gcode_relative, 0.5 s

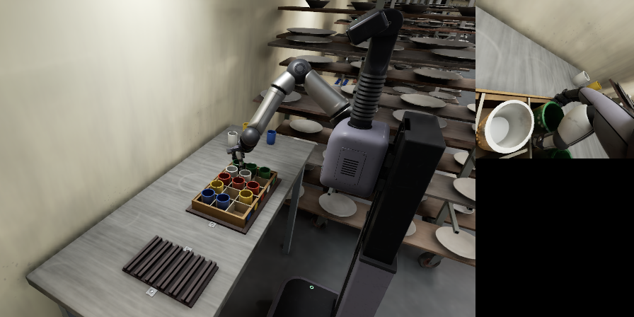R 485 -77 62, 0 0 -100, 71 -71 0, 59, tips 13 4 105, 20 75 105, 5 75 105, -8 34 50. Base. Camera 37 860 696, 37 -78 -50, -89 -45 4

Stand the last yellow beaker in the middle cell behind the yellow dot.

G91 G1 X-0.1 Y0.2 Z4.6 A0.0 B0.0 C0.0 S62.3
M100 (ring) 0.0 0.1 3.8
